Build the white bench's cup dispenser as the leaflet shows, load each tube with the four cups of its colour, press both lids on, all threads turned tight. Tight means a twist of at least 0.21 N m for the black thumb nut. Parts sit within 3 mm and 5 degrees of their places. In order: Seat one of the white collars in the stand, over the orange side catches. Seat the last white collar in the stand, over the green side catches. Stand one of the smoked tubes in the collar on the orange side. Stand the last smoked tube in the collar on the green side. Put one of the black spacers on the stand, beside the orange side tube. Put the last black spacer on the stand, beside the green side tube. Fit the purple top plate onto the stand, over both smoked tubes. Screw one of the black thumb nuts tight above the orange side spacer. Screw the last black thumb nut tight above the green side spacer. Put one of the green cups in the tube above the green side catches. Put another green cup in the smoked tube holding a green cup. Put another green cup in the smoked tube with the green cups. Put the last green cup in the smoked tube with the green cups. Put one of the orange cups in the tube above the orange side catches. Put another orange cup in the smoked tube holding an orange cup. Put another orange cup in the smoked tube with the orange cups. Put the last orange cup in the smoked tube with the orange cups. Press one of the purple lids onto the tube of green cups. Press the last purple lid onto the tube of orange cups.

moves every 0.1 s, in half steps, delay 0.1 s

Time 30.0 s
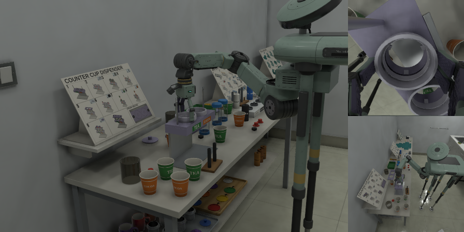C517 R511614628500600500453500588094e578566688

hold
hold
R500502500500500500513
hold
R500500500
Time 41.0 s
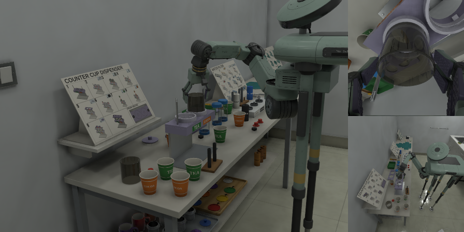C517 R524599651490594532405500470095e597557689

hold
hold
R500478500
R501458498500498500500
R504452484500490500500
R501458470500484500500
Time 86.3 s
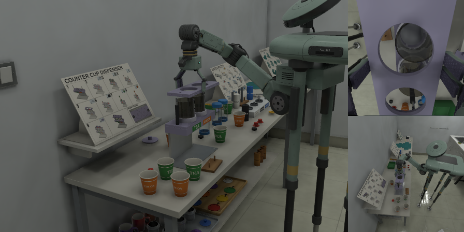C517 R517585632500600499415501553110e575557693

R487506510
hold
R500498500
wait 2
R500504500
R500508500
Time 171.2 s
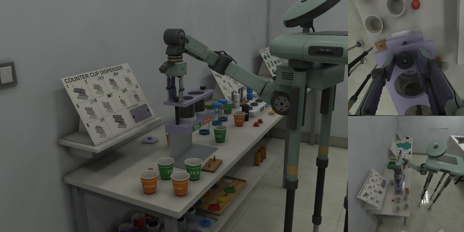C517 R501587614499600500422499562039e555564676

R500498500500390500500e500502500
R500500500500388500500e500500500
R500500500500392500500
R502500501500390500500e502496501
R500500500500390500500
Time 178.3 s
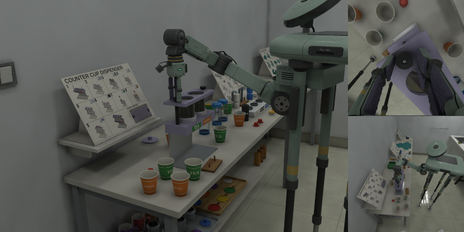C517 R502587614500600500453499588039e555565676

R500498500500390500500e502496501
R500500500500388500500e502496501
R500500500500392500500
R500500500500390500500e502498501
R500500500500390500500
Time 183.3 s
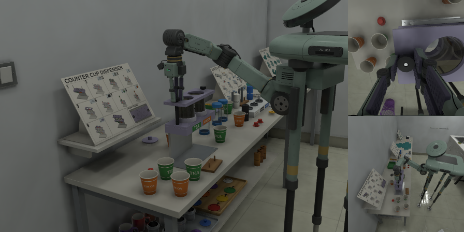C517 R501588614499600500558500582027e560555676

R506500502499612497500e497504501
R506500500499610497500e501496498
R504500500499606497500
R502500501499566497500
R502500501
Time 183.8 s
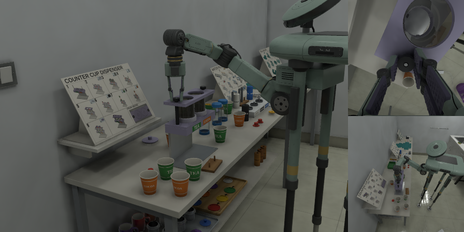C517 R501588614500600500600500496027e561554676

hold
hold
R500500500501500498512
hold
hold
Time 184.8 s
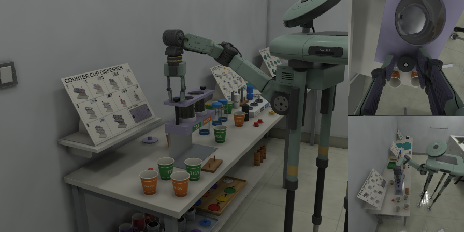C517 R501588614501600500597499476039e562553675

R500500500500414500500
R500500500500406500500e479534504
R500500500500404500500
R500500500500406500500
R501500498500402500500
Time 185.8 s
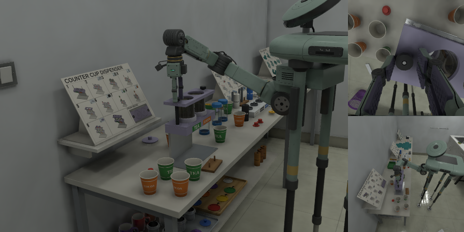C517 R501587614500600500515500599039e555564676

R500500500500426500500e504490500
R500500500500462500500
hold
hold
R500500500500502500471
R500500500
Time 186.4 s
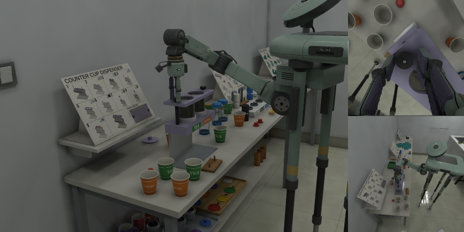C517 R502587614500600501472499596039e556563676

R500500500500500500500
hold
hold
hold
hold
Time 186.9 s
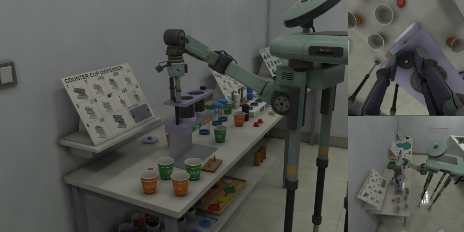C517 R502587613500600500472500596028e555563676

hold
hold
hold
R498500506500540500500
R498500506500580500500
R498500506502598501500
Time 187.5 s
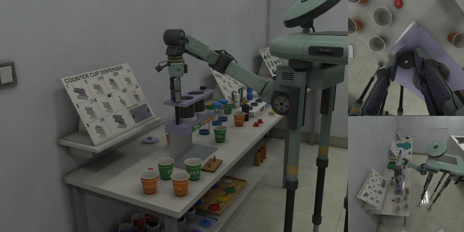C517 R502587613500600500490500600028e556563676

R499500508503596499500
R499500508503598499500
R499500508503600499500e513480499
R499500508503600499500e504496502
R501500509503598499500e504494500
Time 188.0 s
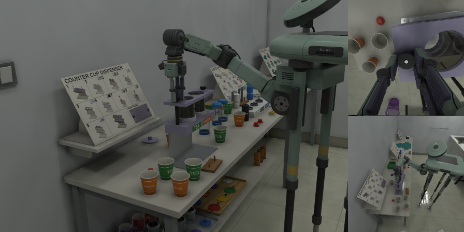C517 R501587613500600500570500572027e560556675

R502500501500476500500e502498501
hold
hold
hold
hold
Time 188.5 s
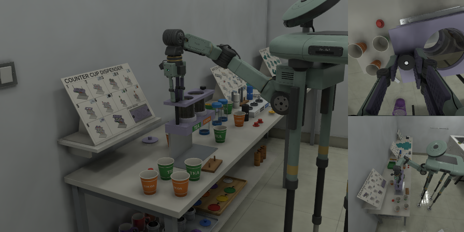C517 R501587613500600500569500573027e560556676

R504500500500514500500
R504500500500530500500
R504500500500538500500e500502500
R503500499500536500500e490516502
R503500499499524497500
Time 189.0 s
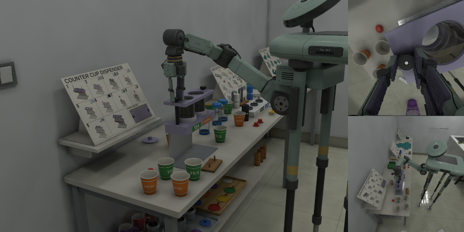C517 R501587613500600500582500558027e560555675

hold
hold
R500500500500500500500
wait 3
R500500500500500500513
hold
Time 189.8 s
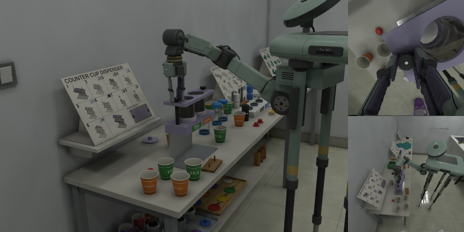C517 R501587613500600499585500553027e559557676

hold
hold
hold
hold
R503480499500502500500
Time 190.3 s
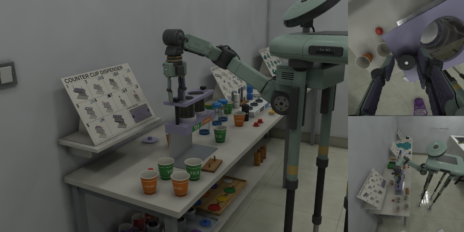C517 R501587613500600499585500553040e559557676

R510460498500504500500
R532456502500506500500
R555468514500508500540
R575486533500506500540
R587504547500502500540
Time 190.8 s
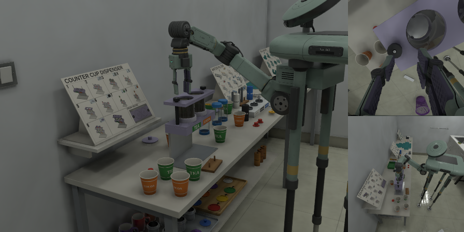C517 R509579615500600499588501548042e563552677

R591516553501500498540e563512574
R592518555501500498539e563520572
R592518555e565522568
R592520555e570526566
R592522555500502496500e572530560
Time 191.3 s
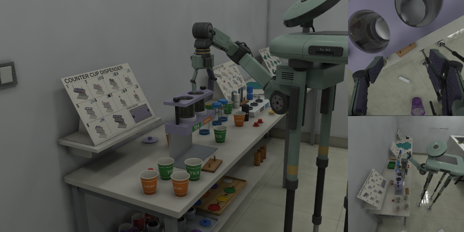C517 R533583629499600500588501548082e581555696

R589526556e574536557
R588530560e578542556
R582532562e584544552
R577538566501500498500e605534544
R569546568501502498500e625524532
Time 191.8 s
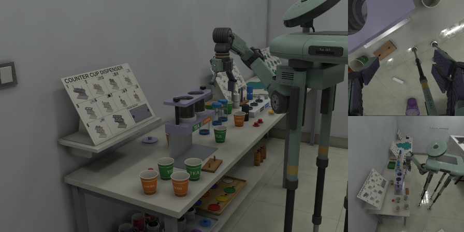C517 R556591644499600499588501547090e601565711

R560556570501504498500e639514519
R546564573501504498500e633514507
R526572573501504498500e613516499
R507576568501504498500e576530503
R488580564500506500500
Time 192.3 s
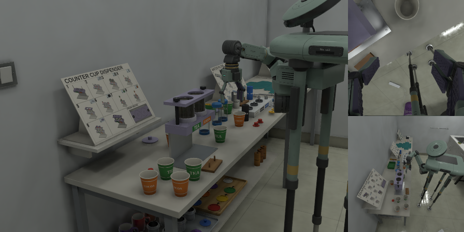C517 R567607663500600500590500544090e635570716

R475582561500506500500e522530505
R467584558502506501500e518508499
R464582556502506501500
R465578553502506501500
R469574550502506501500
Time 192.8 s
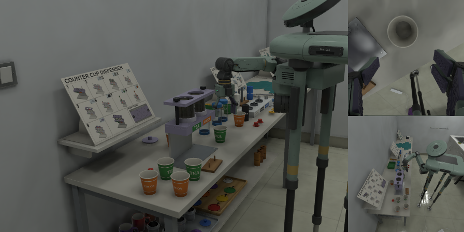C517 R560629679501600499592500539090e642577717

R478556532
R488540514
R494520504
hold
R500500500
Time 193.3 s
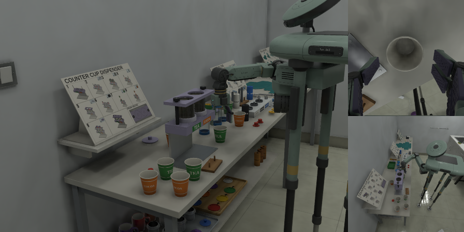C517 R556641685501600499593500538090e640584719

hold
R500504500
R498520499
R498536499
R498540499
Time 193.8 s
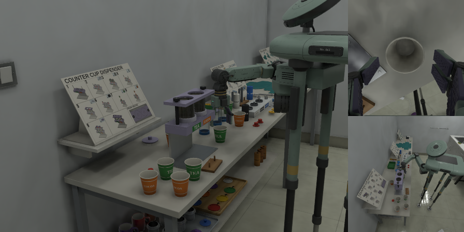C517 R556643685500600500593500538090e640584719

R500534500
R501520498
hold
hold
R500498500502500501471
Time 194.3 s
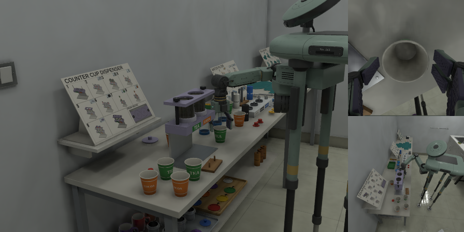C517 R556649684500600500593500538090e639587720

hold
hold
hold
hold
hold
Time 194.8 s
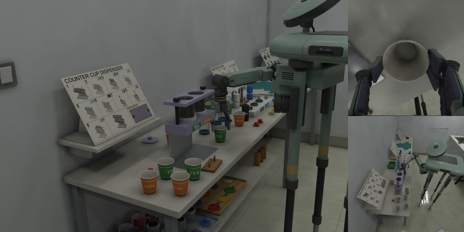C517 R556649684500600501593500538072e639587720

hold
hold
hold
R500502500499500502504
hold
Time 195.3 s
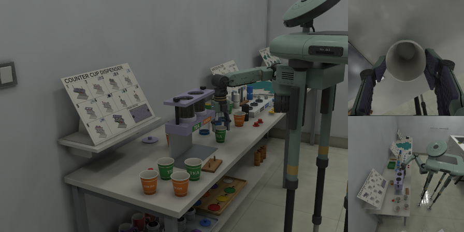C517 R556649684500600501593500538063e639587720

hold
hold
hold
R500480500
R501456498
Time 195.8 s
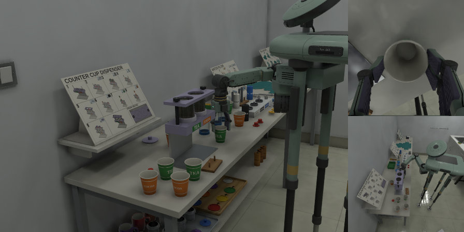C517 R556649684499600500593500538069e640587719

R505428487e500470494
R511412474e499462491
R514402467498502499500e498454488
R516398466e497450486
R516398466501502498500
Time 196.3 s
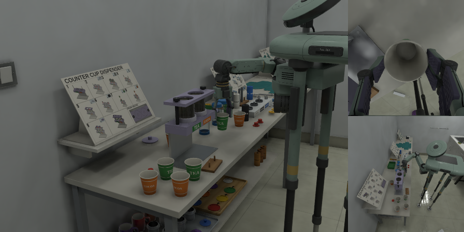C517 R559628679499600500593501537068e640579717

R515396465
R513396464
R513396462498502499500
R510398461
R503400460e477448477
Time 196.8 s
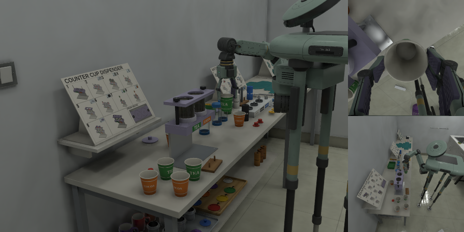C517 R562600670499600501594500535068e640564712

R492398456498502499500e466444473
R483404452e457442469
R466412445500502500500e426454476
R448430442501504498500e402466481
R427452442e379480483
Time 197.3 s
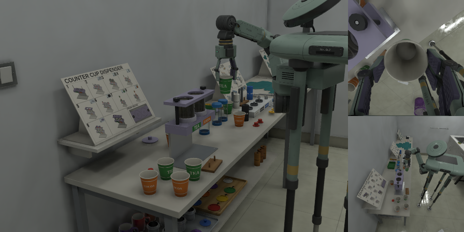C517 R558575657499600501594500534068e629550705

R412472442500502500500e369494481
R404486443499502502500e369504476
R402494444e376506466
R401500442499502502500e386506457
R403504442e397506451
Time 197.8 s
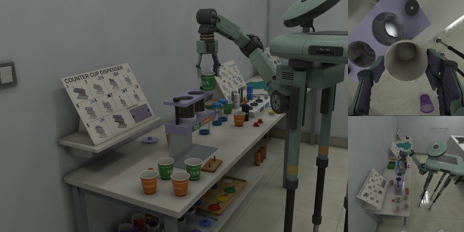C517 R535569642500600500595499532068e597548699

R401508442501502503500e402506444
R404514445e413508444
R424532458e436514461
R449550472
R473566487
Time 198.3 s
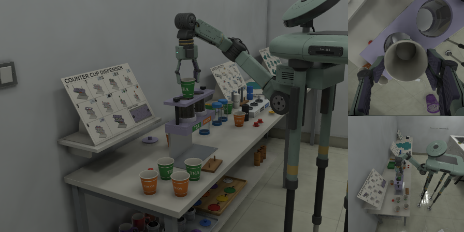C517 R513574629501600501595499531068e573550685

R491570496
R497560501
R500540500
R501522498
hold
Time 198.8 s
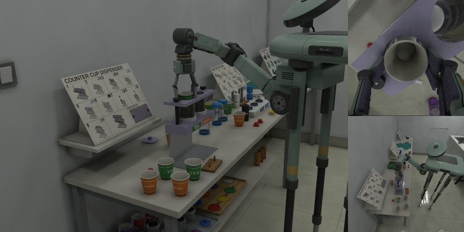C517 R511588628500600501595500531069e571555688

hold
hold
R497498501
R496498500
hold
hold
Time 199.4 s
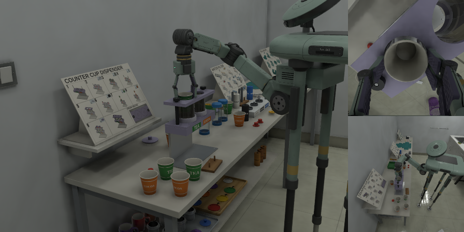C517 R511588628499600501595500531068e571556688

hold
R500500500500500500516
hold
hold
hold
hold
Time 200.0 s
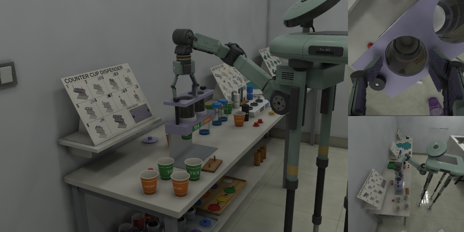C517 R510588628499600501595500531084e571556688

hold
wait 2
R505488513
R514478529503498499500
R526476556504496502500
R536480580506492502506e549506544
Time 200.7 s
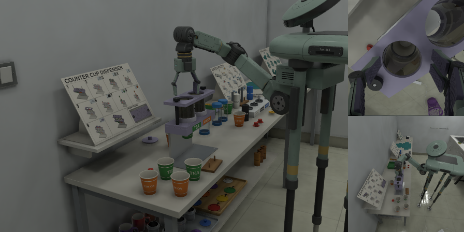C517 R512585632500600502595500532085e573555689

R544482598506492502500e560514553
R544484603506492500500e564514550
R544490603506492500500e565516546
R545496601506492500500e566522545
R544506603506492500500e573524543
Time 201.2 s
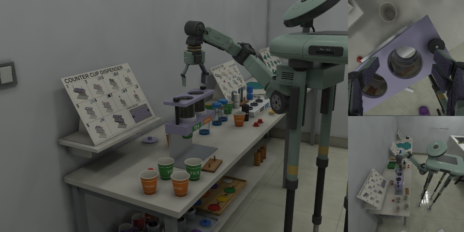C517 R523582657497600506592501539091e589558702

R545512605506492500500e589508535
R544518603506492502500e589510530
R544522603506494502500e591510525
R541526599506494500500e586510518
R541528599506494500500e583514515
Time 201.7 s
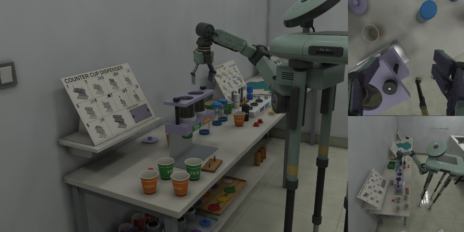C517 R535586685494599511589501545090e611562712

R541532599504492502500e586510507
R540532597504492502500e580514505
R542534597506494502500e568530509
R542536597506494502500e568526504
R539538599506494502500e567514495
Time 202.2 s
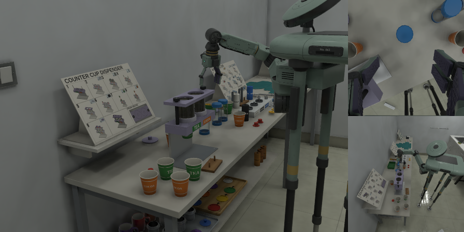C517 R546594711492599514586500551090e632567715

R539538599506494502500e560520497
R540538597506494502500
R542540597506494502500
R540542597506494502500
R538540596505494504500
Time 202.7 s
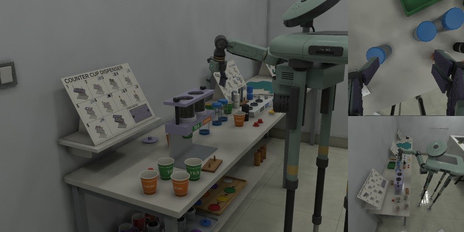C517 R556605736489598517583500556091e647574715

R540540597505494504500
R540540597506494502500
R540540597506494502500
R539540599506494502500
R538540596505494504500
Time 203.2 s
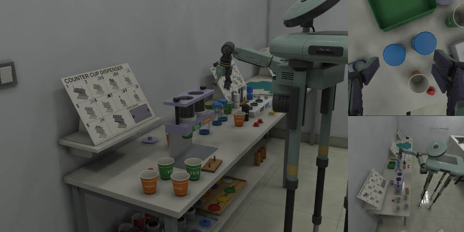C517 R566615760485597519580500561091e654584715

R540540597505494504500
R540540597506494502500
R540540597506494502500
R538542596506494502500
R539542594505496504500
